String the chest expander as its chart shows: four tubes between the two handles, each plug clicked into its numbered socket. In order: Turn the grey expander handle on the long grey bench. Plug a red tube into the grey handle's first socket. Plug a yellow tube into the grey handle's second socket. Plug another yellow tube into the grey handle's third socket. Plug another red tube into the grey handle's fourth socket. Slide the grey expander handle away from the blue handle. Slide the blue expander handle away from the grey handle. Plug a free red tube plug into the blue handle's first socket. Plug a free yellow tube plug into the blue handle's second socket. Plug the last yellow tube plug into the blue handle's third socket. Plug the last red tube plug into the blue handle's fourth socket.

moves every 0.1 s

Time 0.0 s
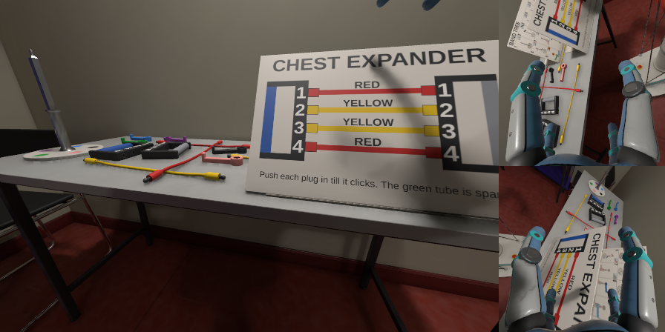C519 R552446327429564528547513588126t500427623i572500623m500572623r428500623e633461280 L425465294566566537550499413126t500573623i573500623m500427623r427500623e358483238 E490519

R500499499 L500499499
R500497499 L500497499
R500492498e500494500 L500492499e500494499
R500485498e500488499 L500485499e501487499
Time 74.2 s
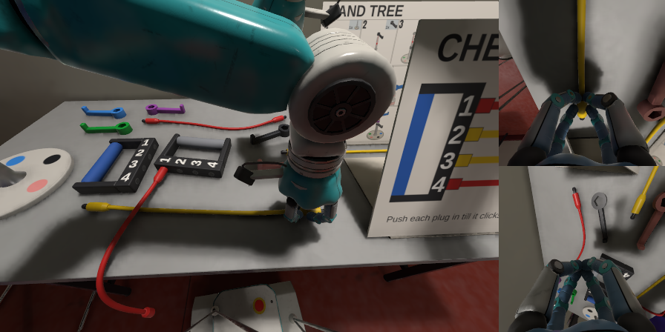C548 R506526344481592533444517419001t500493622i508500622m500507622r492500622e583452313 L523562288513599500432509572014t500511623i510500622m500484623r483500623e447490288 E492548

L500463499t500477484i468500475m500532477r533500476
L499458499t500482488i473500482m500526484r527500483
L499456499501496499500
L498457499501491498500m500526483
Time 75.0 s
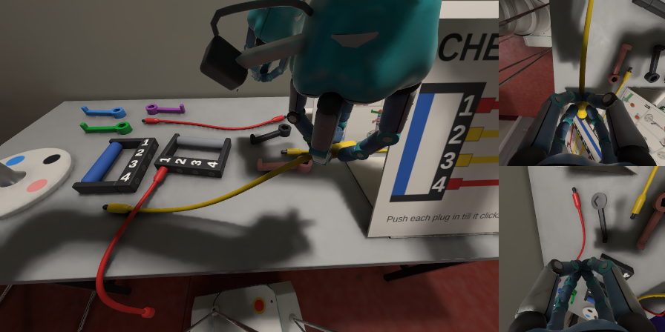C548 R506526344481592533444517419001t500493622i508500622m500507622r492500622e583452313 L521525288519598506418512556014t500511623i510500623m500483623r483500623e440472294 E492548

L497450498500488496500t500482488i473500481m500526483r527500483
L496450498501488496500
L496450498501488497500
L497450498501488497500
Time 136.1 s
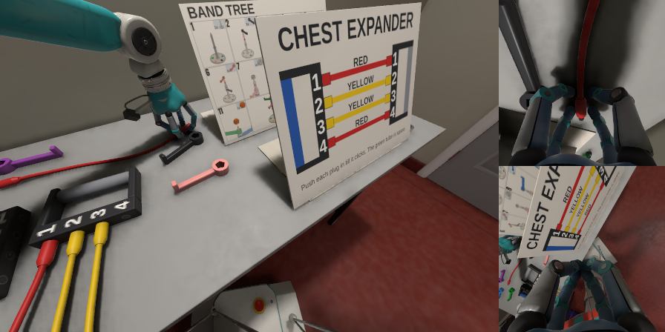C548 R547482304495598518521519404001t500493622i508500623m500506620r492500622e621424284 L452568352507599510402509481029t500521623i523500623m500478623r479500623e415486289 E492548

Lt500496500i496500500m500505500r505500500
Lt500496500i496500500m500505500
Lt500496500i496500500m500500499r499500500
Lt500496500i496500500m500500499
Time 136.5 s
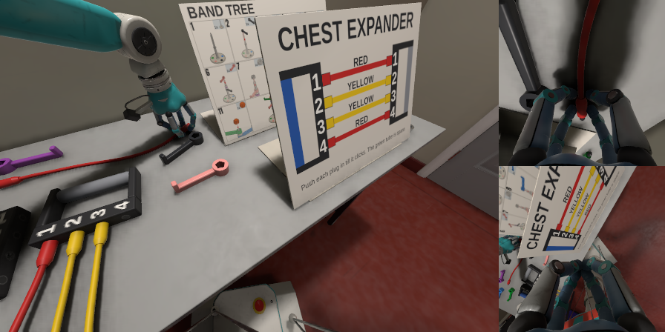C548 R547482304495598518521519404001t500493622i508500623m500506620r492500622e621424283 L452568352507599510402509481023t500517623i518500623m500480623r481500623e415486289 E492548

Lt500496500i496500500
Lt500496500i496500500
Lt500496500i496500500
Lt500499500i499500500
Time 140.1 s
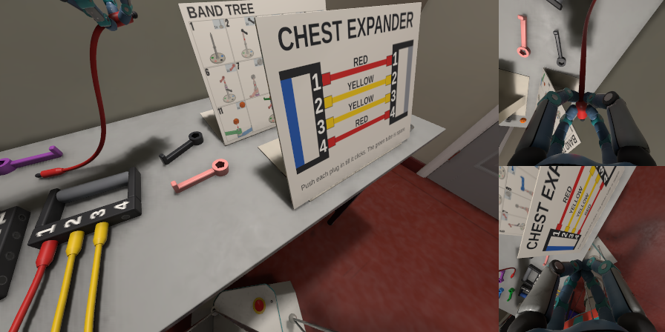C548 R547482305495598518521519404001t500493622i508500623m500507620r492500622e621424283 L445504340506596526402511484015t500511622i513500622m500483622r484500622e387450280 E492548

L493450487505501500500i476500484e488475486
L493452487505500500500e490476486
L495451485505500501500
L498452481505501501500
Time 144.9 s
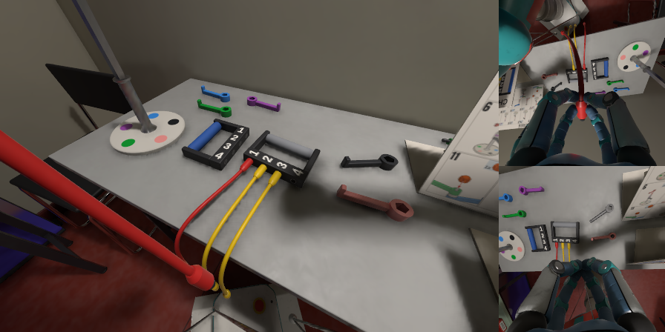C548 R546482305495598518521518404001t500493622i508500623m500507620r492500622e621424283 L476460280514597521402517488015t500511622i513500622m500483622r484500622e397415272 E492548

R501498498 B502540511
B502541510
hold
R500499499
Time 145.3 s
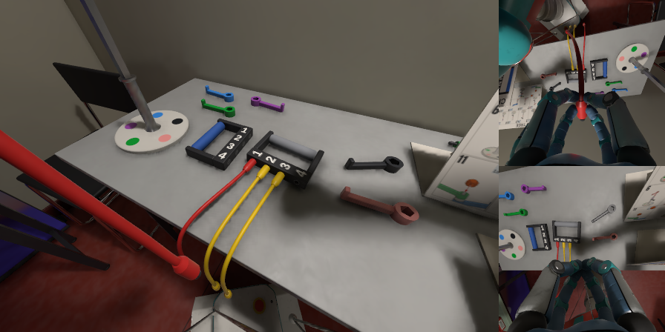C548 R546482304495598518521519404001t500493622i508500623m500507620r492500622e621424284 L476460280514597521402517488015t500511622i513500622m500483622r484500622e397415272 E492548

hold
hold
hold
B500500500
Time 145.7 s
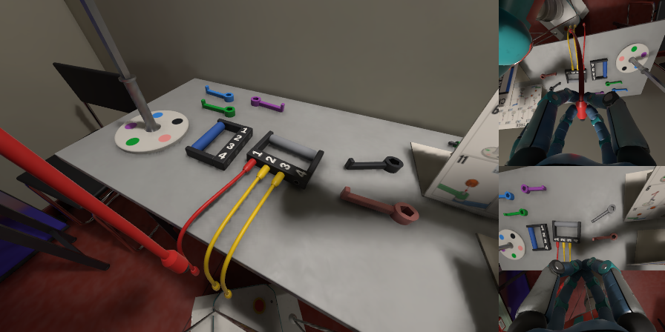C548 R546482304495598518521519404001t500493622i508500623m500507620r492500622e621424284 L476460280514597521402517488015t500511622i513500622m500483622r484500622e397415272 E492548

hold
hold
hold
R501499499 L501499500
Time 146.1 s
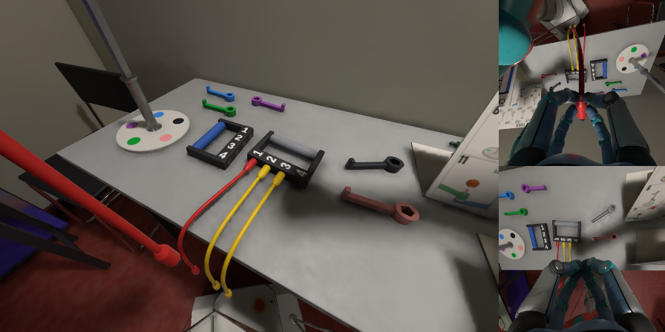C548 R546482304495598518521519404001t500493622i508500623m500507620r492500622e621424284 L475460280514597521402517488015t500511622i513500622m500483622r484500622e397415272 E492548

hold
hold
hold
hold
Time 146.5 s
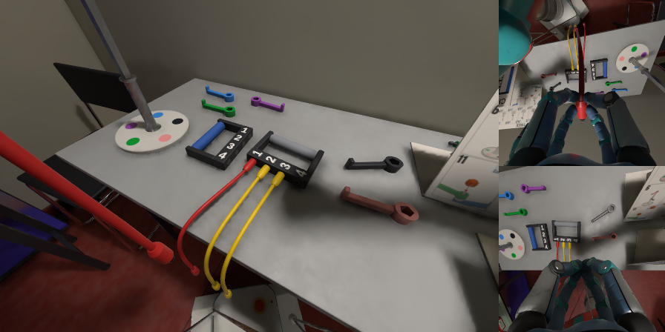C548 R547482304495598518521519404001t500493622i508500623m500507620r492500622e621424284 L476460280514597521402517488015t500511622i513500622m500483622r484500622e397415272 E492548

R500499501
hold
hold
hold
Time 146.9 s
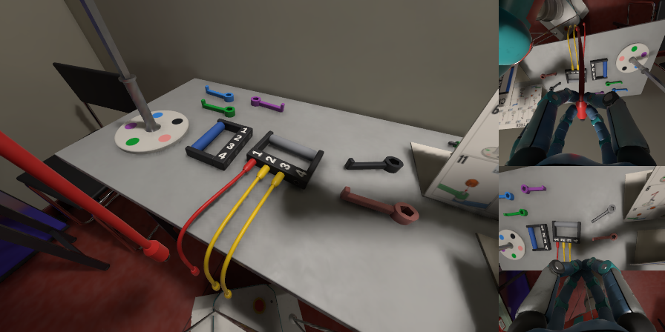C548 R547482304495598518521519404001t500493622i508500623m500507620r492500622e621424284 L476460280514597521402517488015t500511622i513500622m500483622r484500622e397415272 E492548

R499499499
hold
hold
hold
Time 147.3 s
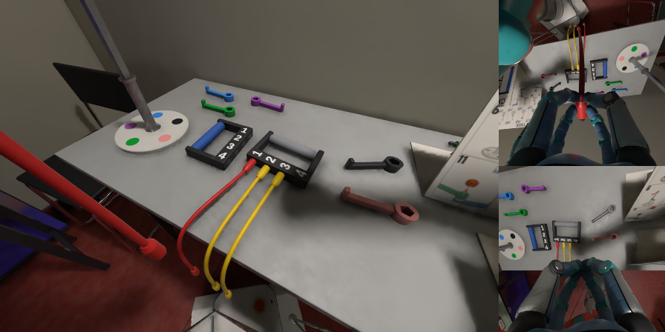C548 R546482304495598518521519404001t500493622i508500623m500507620r492500622e621424284 L476460280514597521402517488015t500511622i513500622m500483622r484500622e397415272 E492548

hold
hold
hold
hold
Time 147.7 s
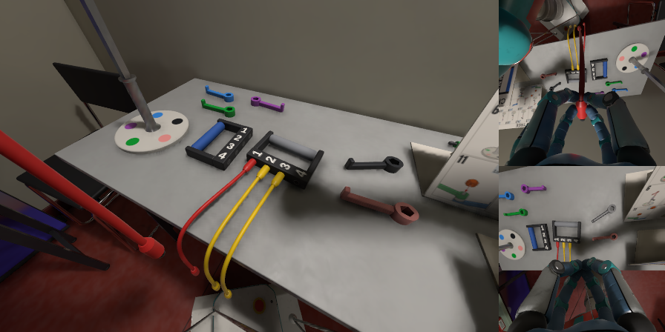C548 R546482304495598518521519404001t500493622i508500623m500507620r492500622e621424284 L476460280514597521402517488015t500511622i513500622m500483622r484500622e397415272 E492548

hold
hold
hold
hold
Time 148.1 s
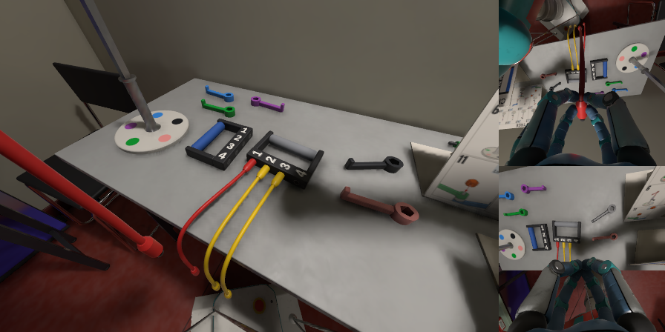C548 R546482304495598518521519404001t500493622i508500623m500507620r492500622e621424284 L476460280514597521402517488015t500511622i513500622m500483622r484500622e397415272 E492548

hold
hold
hold
L506499497
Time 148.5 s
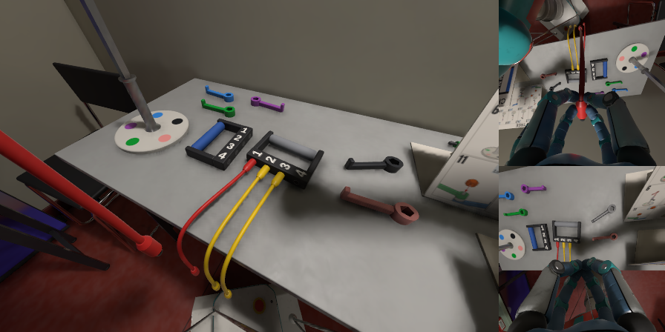C548 R546482304495598518521519404001t500493622i508500623m500507620r492500622e621424284 L476460280514597521402517488015t500511622i513500622m500483622r484500622e397415272 E492548

L513499495499500499500
L519498494499499498500
L523498493500499497500
L524499493500499497500
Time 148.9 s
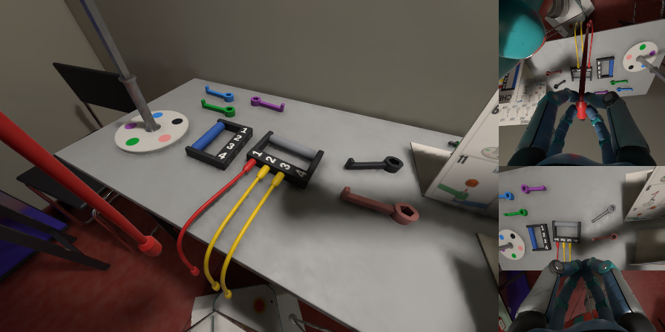C548 R546482304495598518521519404001t500493622i508500623m500507620r492500622e621424284 L484460278517596520403520487015t500511622i513500622m500483622r484500622e403413275 E492548

L525499493499500497500
L525499493499500497500
R500500500 L524499492499499497500
R500508503501503501500 L524499492500499497500
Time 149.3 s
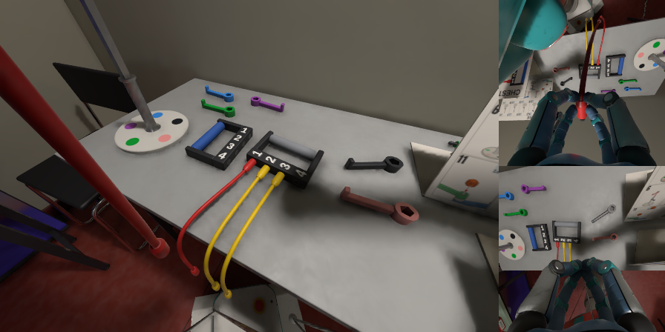C548 R546482305495598518521519404001t500493622i508500623m500507620r492500622e621424284 L495460275520596519404523486015t500511622i513500622m500483622r484500622e413412277 E492548

R499518507501507502500 L524499493500500497500
R499530513502510503500 L521499494499500497500
R498540517503513504500 L516500496
R498547519504516505500 L510509500500500499500
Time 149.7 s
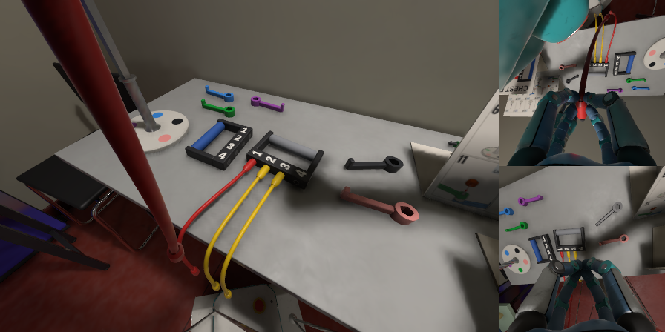C548 R546495310493597521507522403001t500493622i508500623m500507620r492500622e620430288 L503460273523595519405526485015t500511622i513500622m500483622r484500622e420411279 E492548

R498549521503517506500 L506522504501500499500e505506505
R497550522502517506500e492526517 L504535508
R497550522499517505500 L505544511501500499500
R497550522490517505500 L508550515501500499500
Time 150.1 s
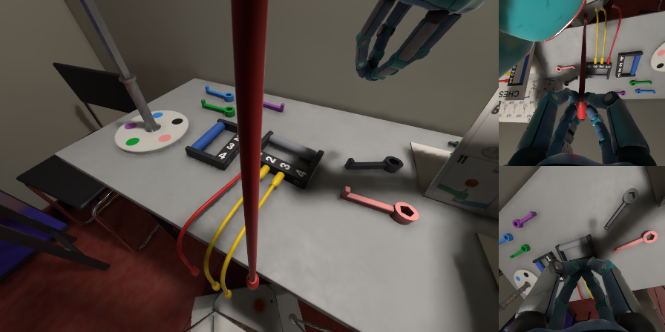C548 R544520321491597523477521405001t500493622i508500623m500507620r492500622e617441296 L506477277525595520405528486015t500511622i513500622m500483622r484500622e423416283 E492548

R498550522482516505500 L510552517502499499500t500482489i474500483m500526484r525500484
R498549523478515506500 L511553519t500480486i471500479m500529480r528500481
R498547522477515506500 L512553519502500499500t500478484i469500476m500532477r531500478
R498544521479514506500r505500497 L512555519t500477483i467500474m500533476r532500476
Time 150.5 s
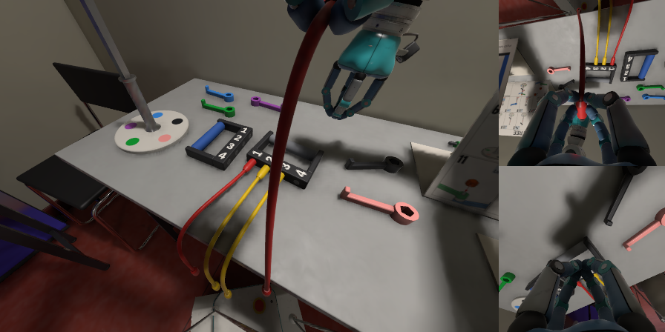C548 R543541330485599493455487412001t500493622i508500623m500507620r492500622e611456302 L511501286526594522405529486014t500511622i513500622m500483622r484500622e429429290 E492548

R498539518483512505500 L510555517e516533511
R500532512489508503500 L508557513499500502500
R500527507494504501500 L506558509497500504500
R501526504496503501500e489519503 L505559506496500505500
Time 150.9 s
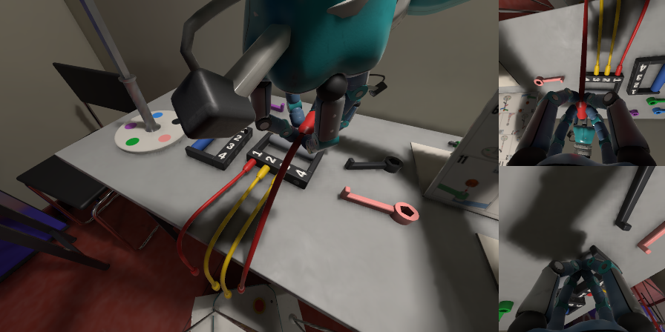C548 R543555335480596479447471420001t500493622i508500623m500507620r492500622e605470305 L514527291522596519404525485014t500511622i513500622m500483622r484500622e437445294 E492548

R501526503497503501500 L503558504495500506500
R500523501 L503557502495500506500
R499517500 L503552501495500506500
R500509499 L502542500496500505500
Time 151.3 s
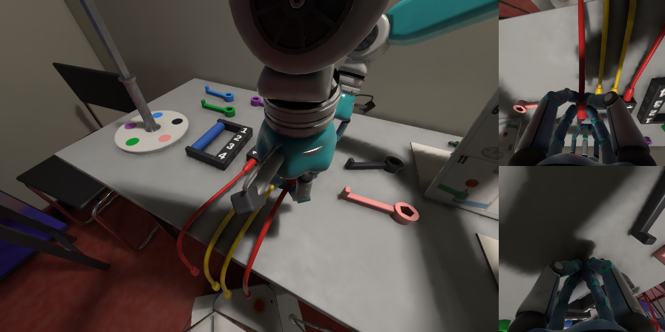C548 R543565335478595478446469422001t500493622i508500623m500507620r492500622e601477306 L515551292513598512402515484014t500511622i513500622m500483622r484500622e444462295 E492548

L501532500497500504500
L500524500t500479486i470500478m500530479r529500479e509516497
L500521500t500484490i476500485m500525485r523500486e507514497
L500518500e505514497
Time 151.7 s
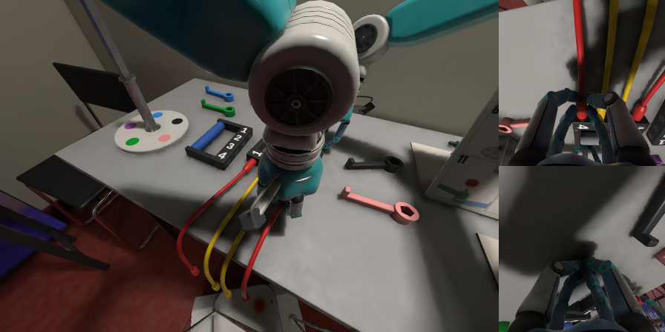C548 R543565335478595478446469422001t500493622i508500623m500507620r492500622e601477306 L515562292510599510402512483015t500511622i513500622m500483622r484500622e448470293 E492548

L500516499e504513497
L500509499i476500484
L500502499
hold
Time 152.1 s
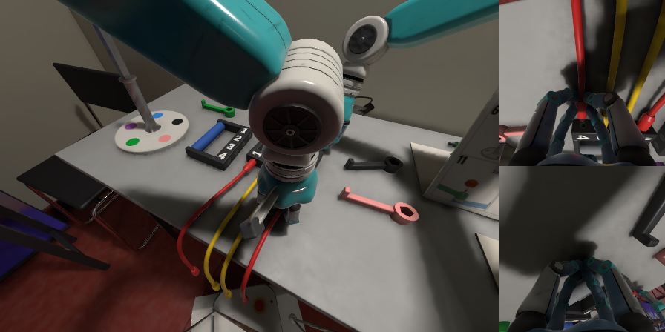C548 R543566335478595478446469422001t500493622i508500623m500507620r492500622e601477306 L515566292511599510402512483015t500511622i513500622m500483622r484500622e449474292 E492548

hold
hold
hold
hold
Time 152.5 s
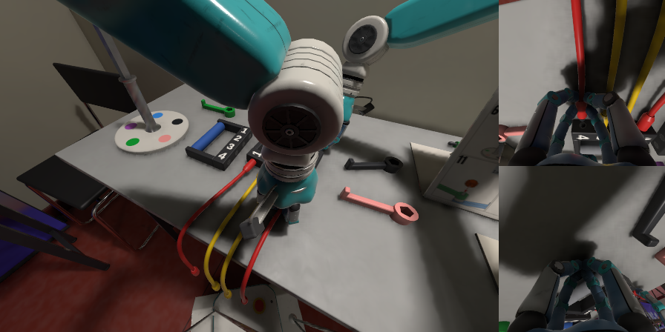C548 R543565335478595478446469422001t500493622i508500623m500507620r492500622e601477306 L515566292511599510402512483015t500511622i513500622m500483622r484500622e449474292 E492548

hold
hold
hold
hold
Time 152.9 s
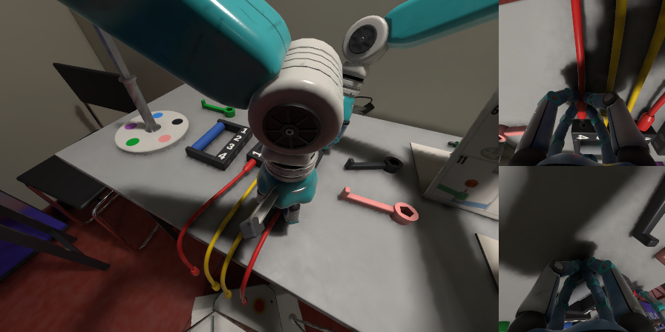C548 R543565335478595478446469422001t500493622i508500623m500507620r492500622e601477306 L515566292511599510402512483015t500511622i513500622m500483622r484500622e449474292 E492548

R499499499 L501498501
R498499499 L502498503499499500500
R497499499 L503499504
R497498499 L503499504500500500500
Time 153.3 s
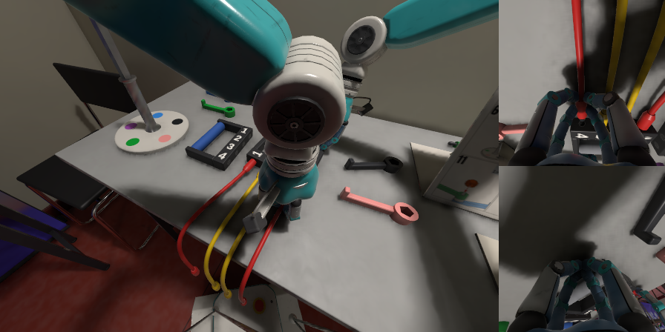C548 R542566335478595478446469422001t500493622i508500623m500507620r492500622e601478306 L516566293510599509402512483015t500511622i513500622m500483622r484500622e449474292 E492548

R497498498 L504498504
L504498504
R499499499 L503499504
R499499499 L503499504
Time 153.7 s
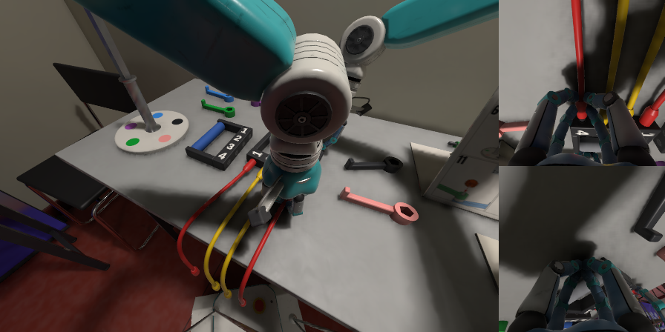C548 R541566335478595478446469422001t500493622i508500623m500507620r492500622e600478306 L517566295510599509402512483015t500511622i513500622m500483622r484500622e450474292 E492548

R499499498 L503499503
R498498496 L502499503
R498498495 L502498503
R498499496 L502498503
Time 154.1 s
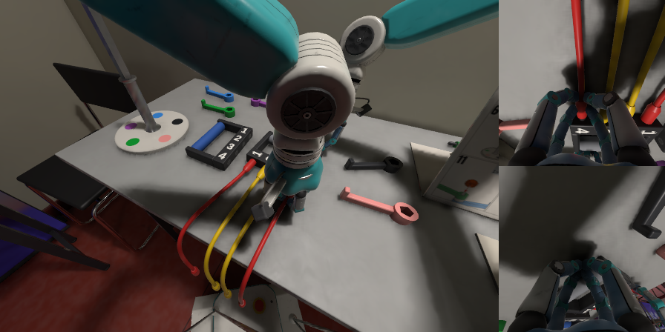C548 R540565334478595478446470422000t500493622i508500623m500506620r492500622e600477306 L518566296510599509402512483015t500511622i513500622m500483622r484500622e451475292 E492548

R498499495 L502498503t500482489i474500483m500526484r525500484
R497499494 L503498503t500480487i471500480m500529481r528500481
R497500493 L503498504t500478485i469500476m500532477r530500478
R497500493 L503498505t500477483i467500474m500533475r532500476
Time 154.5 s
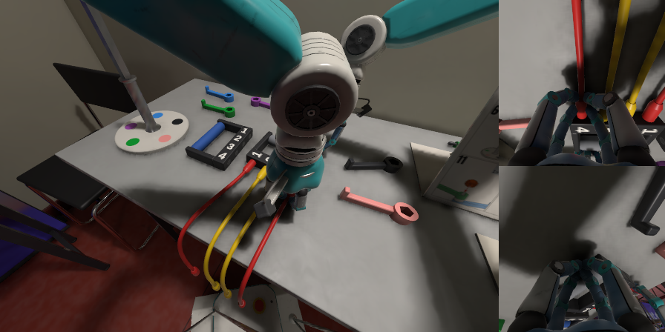C548 R540565333478595478445470422000t500493622i508500623m500504619r491500622e601477306 L519566297510599508402511483015t500511622i513500622m500483622r484500622e452475292 E492548

R497501492 L503498505
R497501491 L504498506
R496502491m500504502 L504498507
R495502490 L504498508
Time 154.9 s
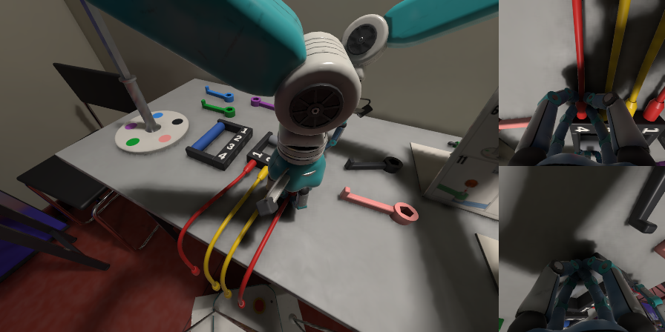C548 R539565332479595479445470422000t500492623i509500623m500501617r491500622e601477306 L520566298510599508402511483014t500511622i513500622m500483622r484500622e452476291 E492548

R494502489 L504497508
R494502488 L505497508
R494502488 L504497508
hold
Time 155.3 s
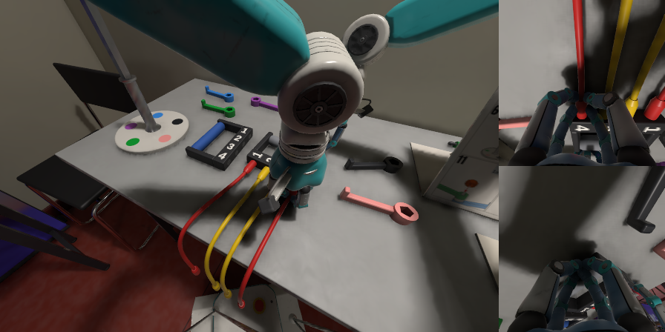C548 R539565332479596480445471421000t500492623i509500623m500501617r491500622e602476306 L520566298510599508402511483015t500511622i513500622m500483622r484500622e453476291 E492548

hold
hold
hold
hold
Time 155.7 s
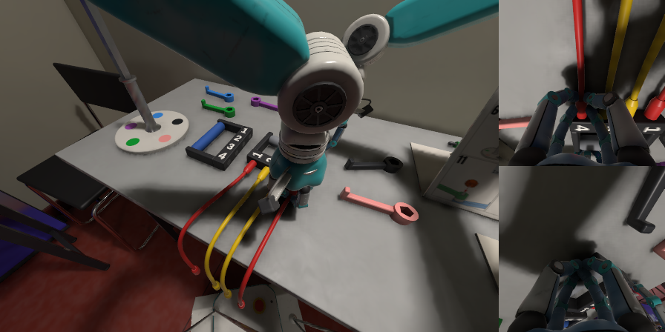C548 R539565331479596479445471421000t500492623i509500623m500501617r491500622e602476306 L520566298510599508402511483015t500511622i513500622m500483622r484500622e453476291 E492548

Ri493500496
hold
hold
hold
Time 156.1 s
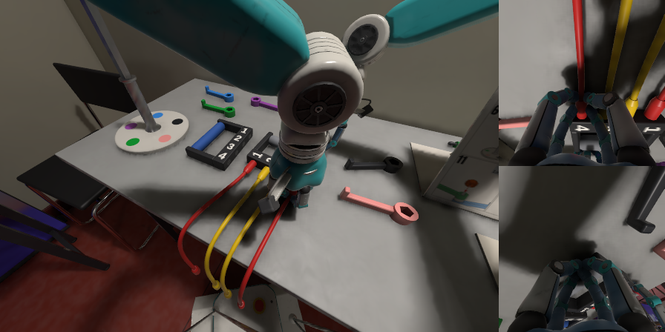C548 R539565331479596479445471421000t500492623i509500623m500501617r491500622e602476306 L520566298510599508402511483015t500511622i513500622m500483622r484500622e453476291 E492548

hold
hold
hold
hold
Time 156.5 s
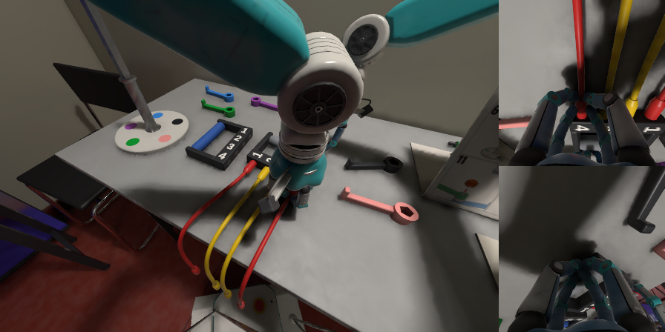C548 R539565331479596479445471421000t500492623i509500623m500501617r491500622e602476306 L520566298510599508402511483015t500511622i513500622m500483622r484500622e453476291 E492548

hold
hold
Rr507500496
Ri492500496
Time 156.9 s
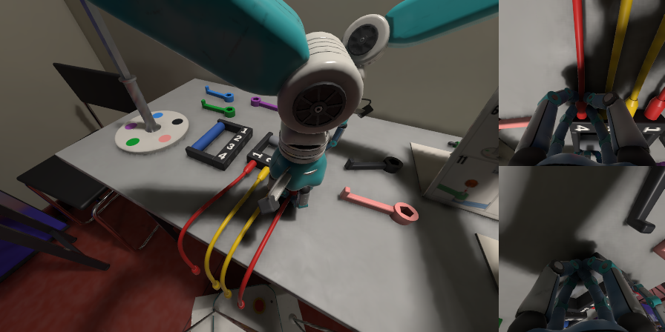C548 R539565331479596479445471421000t500492623i509500623m500501617r491500622e602476306 L520566298510599508402511483015t500511622i513500622m500483622r484500622e453476291 E492548

Rm500504503
hold
hold
hold
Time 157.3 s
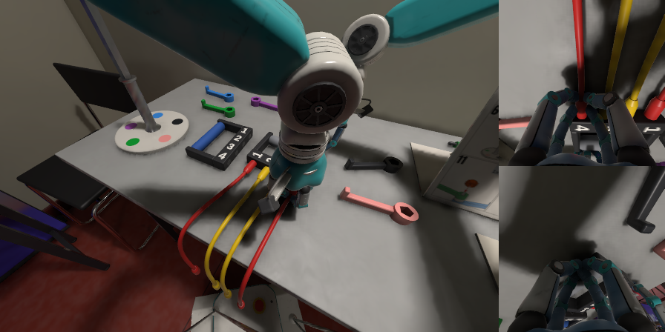C548 R539565331479596479445471421000t500492623i509500623m500501617r491500622e602476306 L520566298510599508402511483015t500511622i513500622m500483622r484500622e453476291 E492548

hold
hold
hold
hold
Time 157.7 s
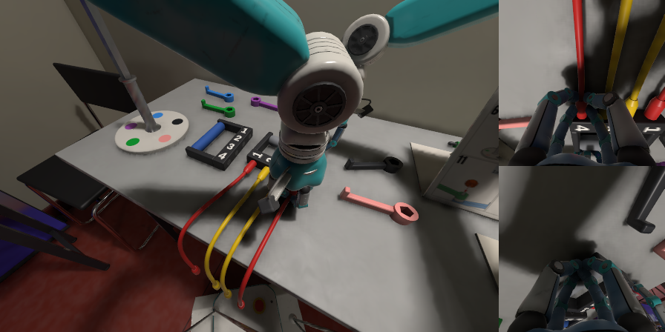C548 R539565331479596479446471421000t500492623i509500623m500501617r491500622e602476306 L520566298510599508402511483015t500511622i513500622m500483622r484500622e453476291 E492548

hold
hold
hold
hold
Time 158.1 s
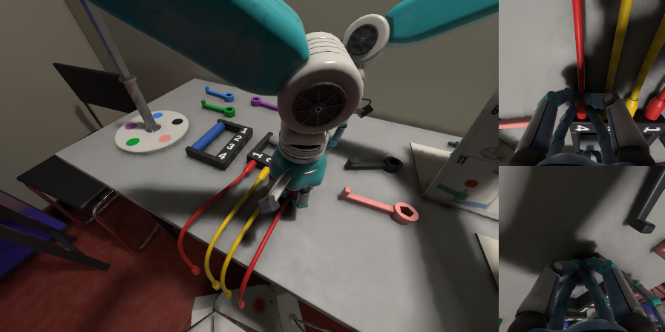C548 R539565331479596479446471421000t500492623i509500623m500501617r491500622e602476306 L520566298510599508402511483015t500511622i513500622m500483622r484500622e453476291 E492548

hold
hold
hold
R497501495 L502497506501500500500t500477484i468500475m500533476r531500477
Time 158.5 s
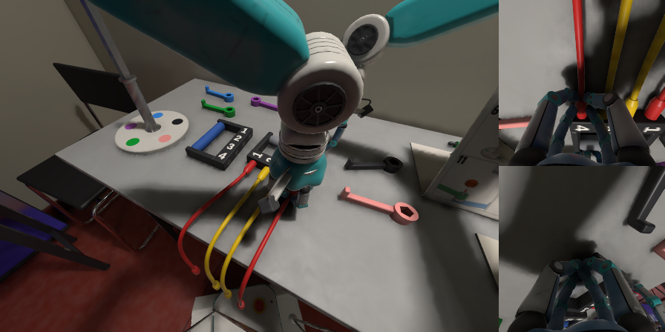C548 R539565331479596479446471421000t500492623i509500623m500501617r491500622e602476306 L520566298510599508402511483015t500511622i513500622m500483622r484500622e453476291 E492548

R501501501 L501498503500500500500t500478484i469500476m500532477r530500478
R504500506 L500498500t500484489i475500483m500526484r525500484
R507499509e497499502 L498499497t500498498i492500496m500510496r509500496
R505498507 L498499496t500512501i510500501m500494501r493500501
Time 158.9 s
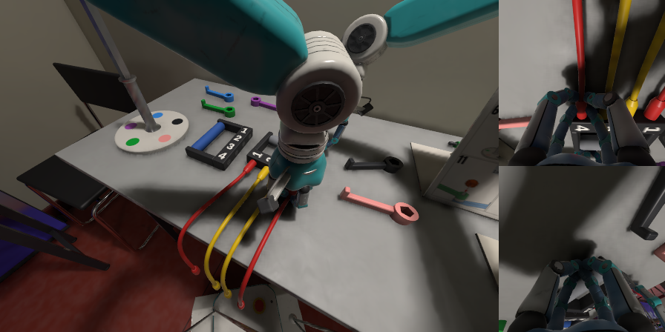C548 R541565334478595478446469422000t500492623i509500623m500502618r491500622e601477306 L520566298510599508402511483016t500512622i514500622m500482622r484500622e452476291 E492548

R502498503500500500500 Lt500514501i512500501m500492501r490500501
Lt500515501i513500501m500491501r490500501
Lt500506501i508500501
Lt500501500i502500500m500498500
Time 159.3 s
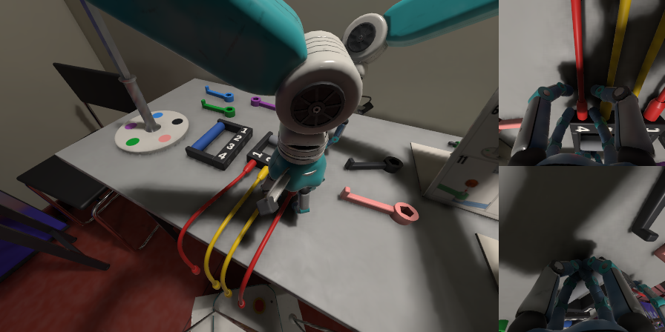C548 R541565335478595477446469422000t500492623i509500623m500503618r491500622e601477306 L520566298510599508402511483038t500527623i526500623m500474623r476500623e452476291 E492548

R500496499 L500497499m500501500
R500486499r507500497 L500487499
R500475500501501500500t500502499m500502502 L498475499t500504500i504500500m500496500r494500501e496481505
R497470499503505499500t500494500i501500498m500512504r498500499 L493469502501502501500r496500500
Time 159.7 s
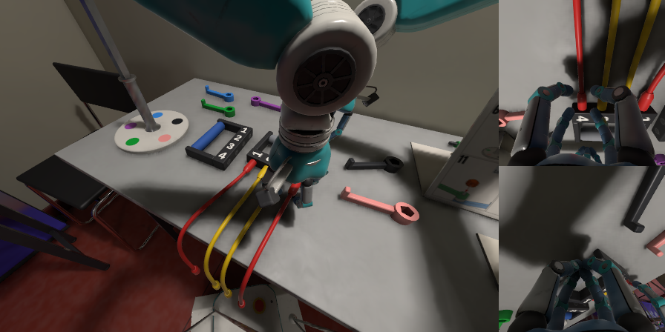C548 R541558335478595479445470422000t500492623i509500623m500504619r491500622e602473306 L519559298510599508402511484040t500527623i527500623m500473623r472500623e451471292 E492548

R494472497505510497500t500481501i518500500m500530505r481500500 L488468508503506501500
R488480497509518495500t500473501i529500500m500538504r470500500 L481475515507515501500
R483489497513524494500t500477500i528500500m500532500r471500500 L475484522512523501500
R481494496513528494500t500485500i519500500m500518499r482500500 L471488527514527502500
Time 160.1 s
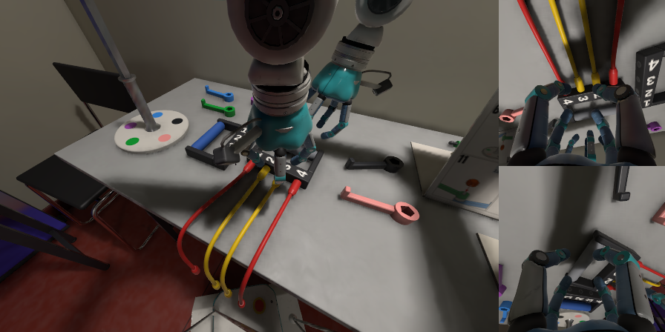C548 R536551334482598499423486438059t500466623i533500623m500539623r465500622e604464306 L510550306512598518401510510045t500529623i530500623m500470623r470500623e443462295 E492548

R480495496511529495500m500507499e482487508 L468488530515529502500e472478503
R480495496509529497500m500501500e481492508 L466489531516529502500
R482495497507527498500i501500500m500499500e481499507 L466492531514529503500
R487497498505520499500m500498500e485503505 L467497530506528505500
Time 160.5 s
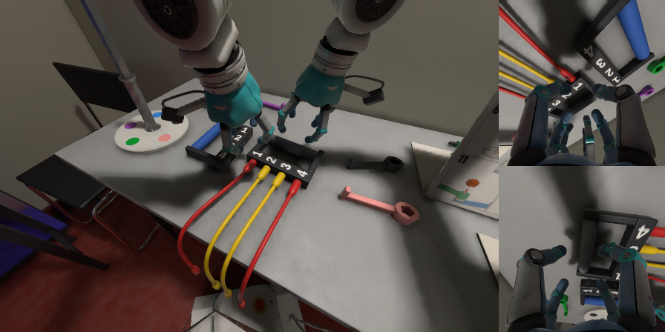C548 R528549334490598517404495472067t500462624i539500623m500542623r461500622e596461310 L496547320519593530415501552046t500529623i530500623m500470623r470500623e431453295 E492548

R491498498503513499500e490504503 L468499531500527508500e490484498
R496498499502508500500m500498500 L469501531497525510500
R499498499501503500500 L471504529496524511500
L470507527495524511500
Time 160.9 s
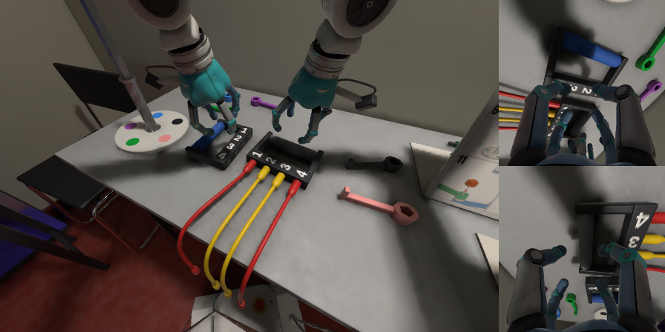C548 R526549334492598521402496481066t500462624i539500623m500541623r461500622e593462311 L484549331516597520436495576046t500529623i530500623m500470623r470500623e426451295 E492548

Rm500499500r500500501 L470507527495524511500
L473507524495522510500
Ri500500501m500499500 L480505517496518507500
Rm500499500 L488503510497512505500
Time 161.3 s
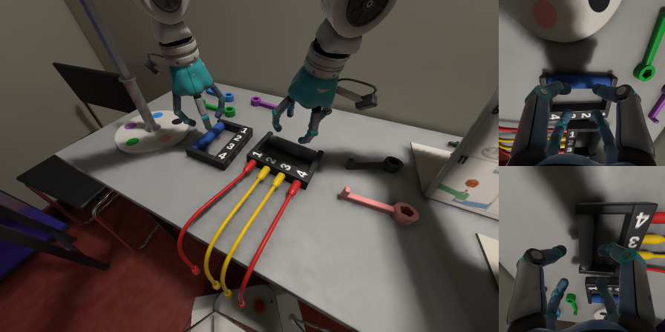C548 R526549334492598520402496481065t500462624i539500623m500540623r461500623e593462310 L472552341507599507465496594046t500529623i530500623m500470623r470500623e423460295 E492548

L495500504
Rm500499500
hold
hold
